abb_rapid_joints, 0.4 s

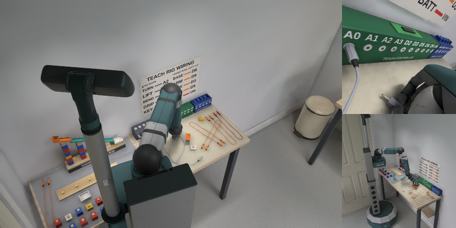R joints 35 76 94 -28 12, 527 -297 -3, 9 9 -99, 72 -70 0, 0, tips 18 36 105, 19 55 108, 7 44 66. Torso joints 796. Base. Camera -613 160 1449, 66 -24 -71, -34 -94 1
MoveAbsJ [34.7,75.9,94.5,-27.9,11.9], vmax, fine, tool0;
g_MoveTo 0.0;
Set_thumb [17.6,36.0,105.3];
Set_index [18.7,55.5,107.6];
Set_middle [6.6,43.5,66.0];
Set_torso [795.8];
Set_base [0.0,0.0,0.0];

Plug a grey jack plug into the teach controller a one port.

MoveAbsJ [32.0,72.7,96.5,-26.5,12.2], vmax, fine, tool0;
Set_thumb [19.7,50.4,98.0];
Set_index [21.7,41.4,98.5];
Set_middle [6.6,44.1,63.3];
